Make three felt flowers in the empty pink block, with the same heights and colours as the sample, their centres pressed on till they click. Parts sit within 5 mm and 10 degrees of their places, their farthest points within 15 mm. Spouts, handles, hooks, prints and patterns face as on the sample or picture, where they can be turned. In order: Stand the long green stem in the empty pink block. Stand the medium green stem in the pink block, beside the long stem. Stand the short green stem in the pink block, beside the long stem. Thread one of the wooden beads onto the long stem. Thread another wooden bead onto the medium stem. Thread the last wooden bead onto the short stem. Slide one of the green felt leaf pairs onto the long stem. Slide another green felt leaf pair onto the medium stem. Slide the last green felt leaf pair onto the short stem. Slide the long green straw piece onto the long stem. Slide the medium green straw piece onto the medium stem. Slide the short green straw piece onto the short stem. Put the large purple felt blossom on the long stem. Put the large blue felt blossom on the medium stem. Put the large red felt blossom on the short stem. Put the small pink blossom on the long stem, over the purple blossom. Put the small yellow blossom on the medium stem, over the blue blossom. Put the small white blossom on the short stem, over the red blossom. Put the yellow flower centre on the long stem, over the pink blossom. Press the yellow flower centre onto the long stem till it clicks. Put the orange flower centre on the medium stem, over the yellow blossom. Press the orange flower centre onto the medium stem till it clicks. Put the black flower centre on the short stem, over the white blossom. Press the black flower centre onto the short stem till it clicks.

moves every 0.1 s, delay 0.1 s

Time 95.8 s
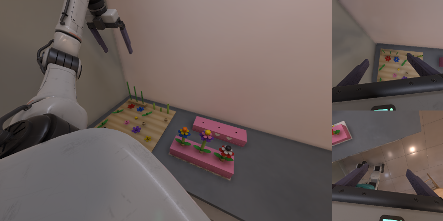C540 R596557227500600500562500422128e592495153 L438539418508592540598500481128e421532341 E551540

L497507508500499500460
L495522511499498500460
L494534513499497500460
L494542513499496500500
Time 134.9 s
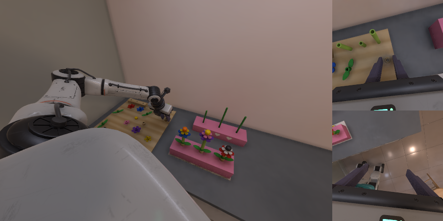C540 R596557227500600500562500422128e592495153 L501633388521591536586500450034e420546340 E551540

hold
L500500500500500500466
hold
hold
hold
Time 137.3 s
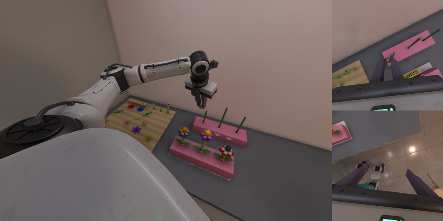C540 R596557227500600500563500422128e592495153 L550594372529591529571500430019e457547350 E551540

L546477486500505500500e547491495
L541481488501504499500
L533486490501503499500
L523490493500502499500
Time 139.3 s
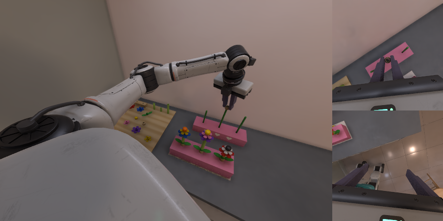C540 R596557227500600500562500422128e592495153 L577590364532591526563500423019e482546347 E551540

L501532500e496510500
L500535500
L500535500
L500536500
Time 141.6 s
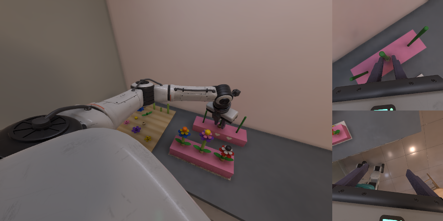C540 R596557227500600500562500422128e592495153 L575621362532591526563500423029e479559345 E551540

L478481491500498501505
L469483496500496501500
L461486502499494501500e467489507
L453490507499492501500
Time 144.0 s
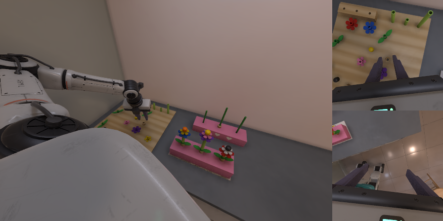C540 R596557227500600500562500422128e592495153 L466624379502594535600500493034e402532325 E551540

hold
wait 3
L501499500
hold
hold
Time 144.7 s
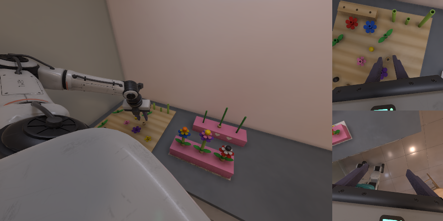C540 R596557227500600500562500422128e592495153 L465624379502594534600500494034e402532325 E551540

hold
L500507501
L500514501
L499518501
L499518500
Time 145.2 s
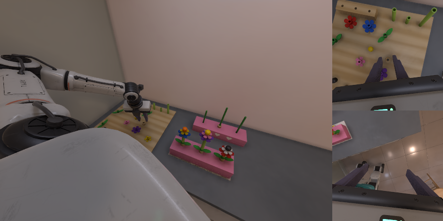C540 R596557227500600500562500422128e592495153 L466627379502594534600500494034e402533326 E551540

L500514500
L500509500
L500504500
hold
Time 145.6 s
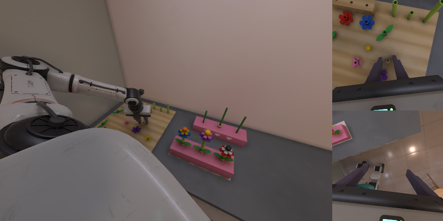C540 R596557227500600500562500422128e592495153 L465633379502594534600500493034e404534328 E551540

hold
L500500500500500500466
hold
hold
hold
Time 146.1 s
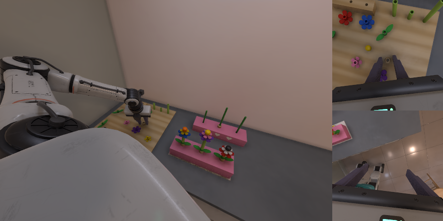C540 R596557227500600500562500422128e592495153 L465634379502594534600500494026e404534328 E551540

hold
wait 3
L500493500
L502484499
L511474498
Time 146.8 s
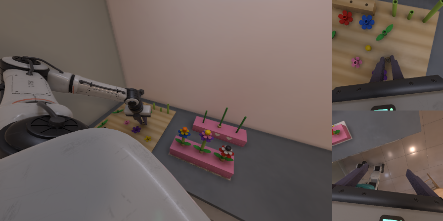C540 R596557227500600500562500422128e592495153 L465633379502594534600500493020e404534328 E551540

L521467496
L531465495500501501500
L539466493500502501500
L544470492500502500500
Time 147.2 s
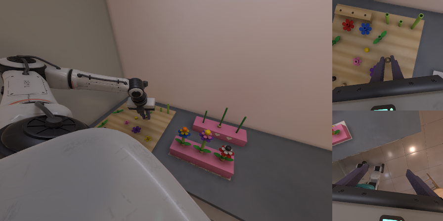C540 R596557227500600500562500422128e592495153 L474619378502594535600500493020e405534329 E551540

L546472492500502500500
L547474491500503500500
L548476491500503500500
L548478492500502500500e544511523
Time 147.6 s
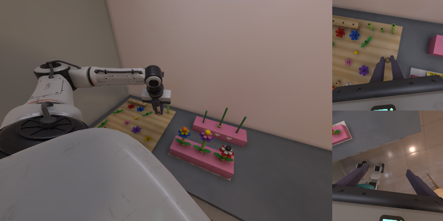C540 R596557227500600500562500422128e592495153 L493607374503594534599500489020e417542339 E551540

L549478492500502500500
L550479491500503499500
L550481490500503499500
L550482491500503500500
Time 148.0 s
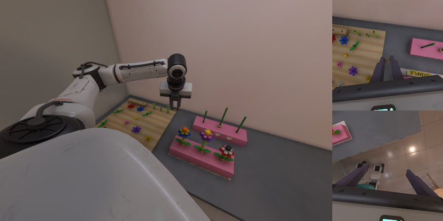C540 R596557227500600500562500422128e592495153 L515597370505594534599500486020e437546347 E551540

L551483491500503500500
L551484491501503499500
L551484491501503499500
L552485491
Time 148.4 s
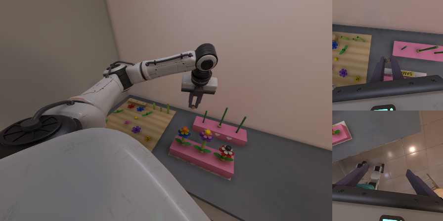C540 R596557227500600500562500422128e591495153 L537589366506594533598500482020e461546350 E551540

L552487490500502500500
L553488490501503500500e547487488
L553490490501503499500e547486484
L553491491501503499500
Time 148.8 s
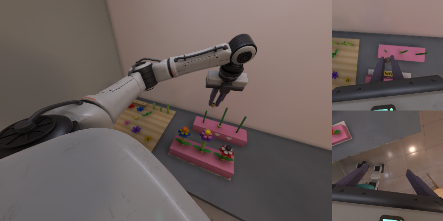C540 R596556227500600500562500422128e591494153 L560583362506594533598501478020e484542346 E551540

L553494491500503499500
L552499491
L550503491501502499500
L542509493
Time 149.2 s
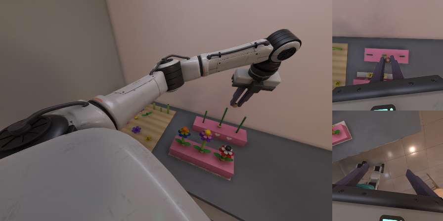C540 R596557227500600500562500422128e592495153 L582581357507594532597501475020e505537335 E551540

L532514495
L518515499501501498500
L508513500
L502507501
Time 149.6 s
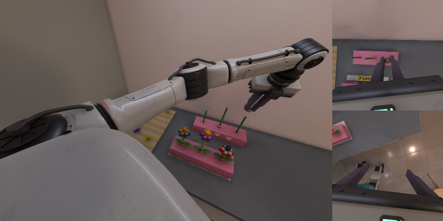C540 R596557227500600500562500422128e591495153 L596586355508594533596501473020e517537324 E551540

hold
hold
hold
hold
L499501501
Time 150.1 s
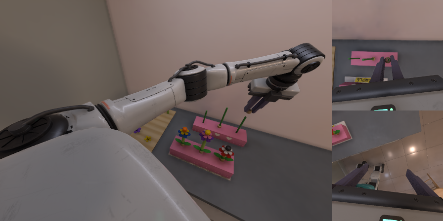C540 R596557227500600500562500422128e592495153 L597588355509594534596500473020e517538324 E551540

hold
hold
hold
L500506499
L500512498
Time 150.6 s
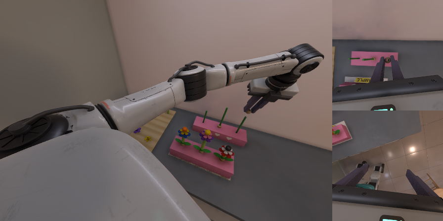C540 R596557227500600500562500422128e592495153 L597588355509594534596500473020e517538324 E551540

L500514499
L500512500499500500500
L500510500
L500509500
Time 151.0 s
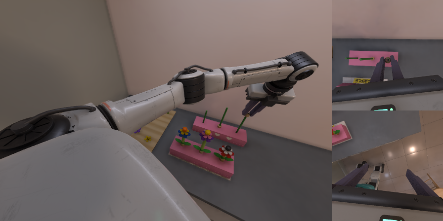C540 R596557227500600500562500422128e592495153 L597593354509594533596500473020e516541325 E551540

L500515500
L500523500
L500530500
L500534500e499514500
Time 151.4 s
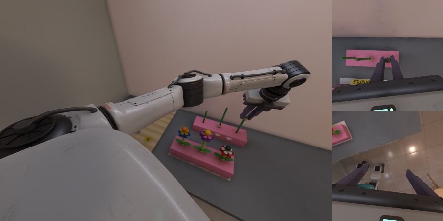C540 R596557227500600500562500422128e592495153 L597600354509594533596500473020e516545325 E551540

L500535500
L500534500
L500529499
L500524499
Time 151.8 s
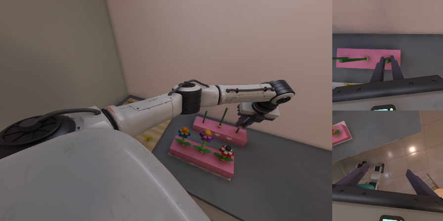C540 R596557227500600500562500422128e592495153 L597615354509594533596500473020e516552324 E551540

L500517500
L500510500
L500505500
hold
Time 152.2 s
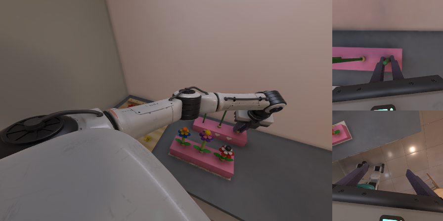C540 R596557227500600500562500422128e592495153 L597623354509594533596500473020e516556323 E551540

hold
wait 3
L500499499
hold
hold
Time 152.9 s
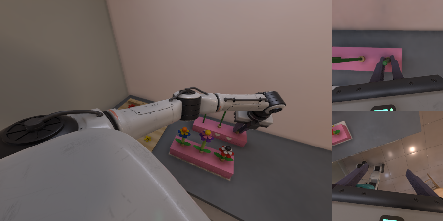C540 R596557227500600500562500422128e592495153 L597623354509594533596500473020e516556323 E551540

hold
L500500500500500500510
hold
hold
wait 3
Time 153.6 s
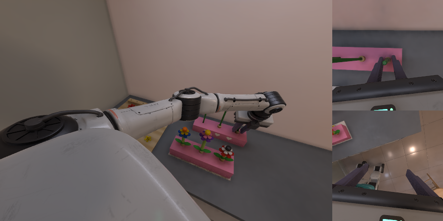C540 R596557227500600500562500422128e592495153 L597623354509594533596500473030e516556323 E551540

L499497497
L498492493
L497487489
L495484485
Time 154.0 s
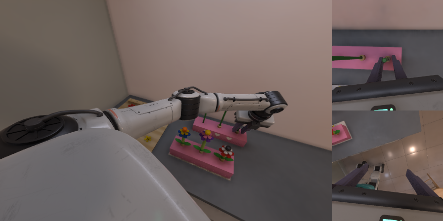C540 R596557227500600500562500422128e592495153 L596621352509594533596500473030e515555324 E551540

L490483485
L481486491500499500500e483495518
L469489498500497500500
L456491504499496501500
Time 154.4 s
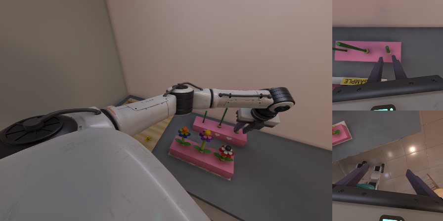C540 R596557227500600500562500422128e592495153 L592615347510594533596499473030e510554329 E551540

L449493508499496501500
L447495511499495501500
L447497512500494501500
L447497513500494501500
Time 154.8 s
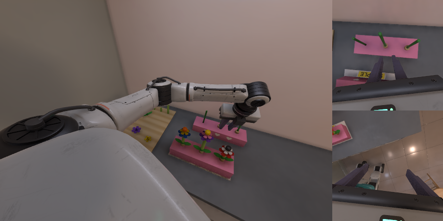C540 R596557227500600500562500422128e592495153 L571611350508594534598499479030e492555341 E551540

L446499513499494501500e454499515
L446499513499493501500e454497512
L446500513499493501500e452496509
L447500512500493501500e451495506
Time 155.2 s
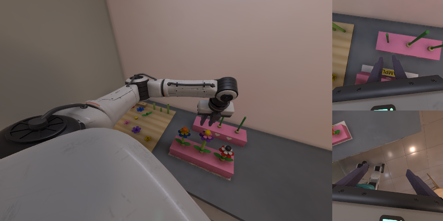C540 R596557227500600500562500422128e592495153 L548610355504594534599500488030e472555348 E551540

L447501510500492500500
L446501509500492501500
L446501508499493501500
L446502507499493501500
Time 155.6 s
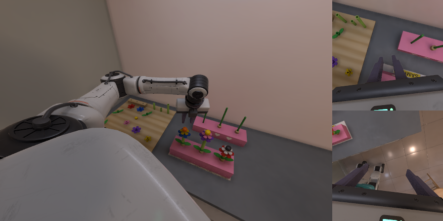C540 R596557227500600500562500422128e592495153 L525610360501594535600499499030e450553349 E551540

L446502506500492501500
L446503504500492500500
L446503502500492500500
L446503501500492501500
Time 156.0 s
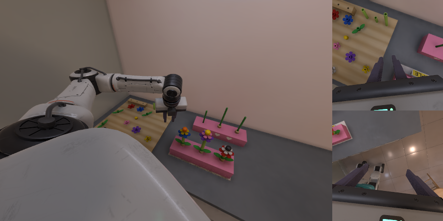C540 R596557227500600500562500422128e592495153 L501611362497594534599499510030e428547344 E551540

L446504500500493501500
L446504499499493501500
L446504498499493500500
L446505498500493500500e464475462
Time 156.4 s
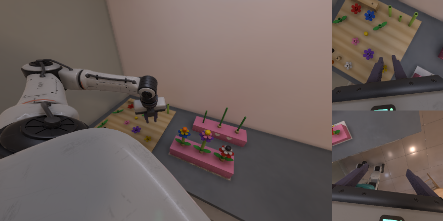C540 R596557227500600500562500422128e592495153 L478613363493594534598500521030e409537332 E551540

L446506498500493500500
L447506497500494500500
L447506497500494501500
L447507497500494501500
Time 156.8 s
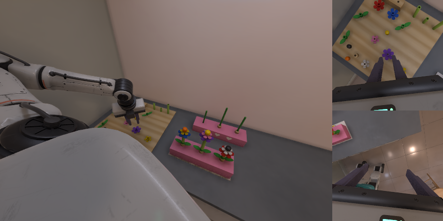C540 R596557227500600500562500422128e592495153 L454615362490594533595499531030e395526315 E551540

L447509498500495500500e487483463
L448510498500495500500e490487466
L454511498500496500500e494490474
L463511499499497501500e497494485
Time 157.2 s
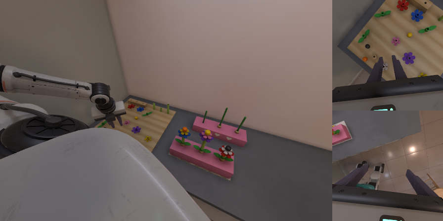C540 R596557227500600500562500422128e592495153 L431619361487594532592499538030e389518299 E551540

L474511500499498501500
L485511500
L492508500500499500500
hold
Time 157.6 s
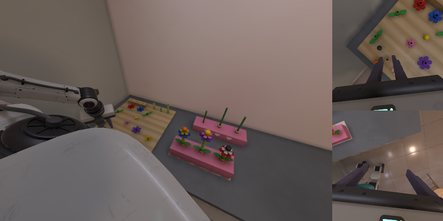C540 R596557227500600500562500422128e592495153 L419624360486594531591500541030e388516294 E551540

hold
hold
hold
L501507500
L501514499
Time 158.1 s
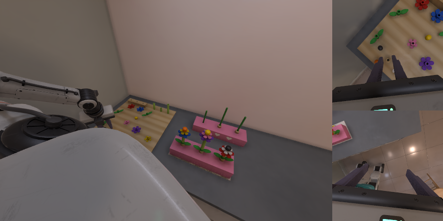C540 R596557227500600500562500422128e592495153 L418625360486594531591500542030e388516295 E551540

L500517499
L500517500501500500500
L500514500
L500509500
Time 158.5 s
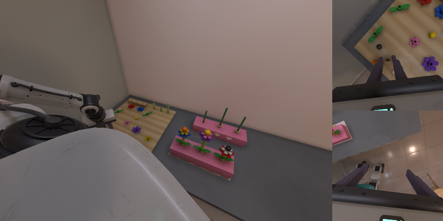C540 R596557227500600500562500422128e592495153 L418631360486594531591500542030e388519298 E551540

hold
hold
L500500500500500500470
hold
hold
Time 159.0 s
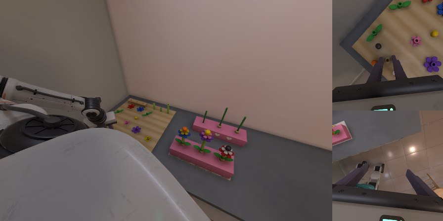C540 R596557227500600500562500422128e592495153 L419634360486594532591500542030e388520300 E551540

hold
hold
hold
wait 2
L500494500
